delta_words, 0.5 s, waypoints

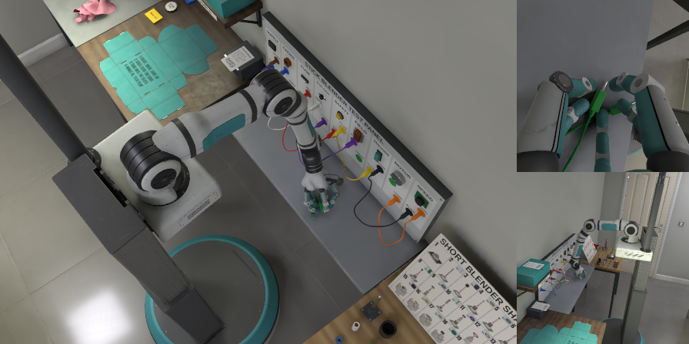R 106 1665 706, 18 80 -57, -98 18 -5, 39, tips 0 -27 147, 26 -8 147, 16 23 147, -17 21 146, -27 -9 147. Base. Camera 1692, -6 89 45, 100 7 0

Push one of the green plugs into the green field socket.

R left 1 down 5 near 1 tipaway 0 close 17t500507499i490503498m494492498r506493499l510503498 B500500500
